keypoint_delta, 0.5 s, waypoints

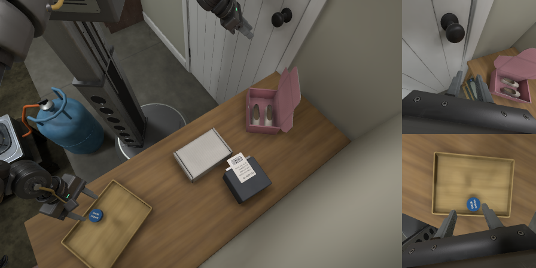R -338 689 65, 26 95 -20, -29 -13 -95, 58. L 192 553 679, 75 66 1, 2 0 -100, 30. Base. Camera 767, 2 91 42, 100 -2 0

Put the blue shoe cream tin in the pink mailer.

R490505495500499495495498497 L500500500 B500500500
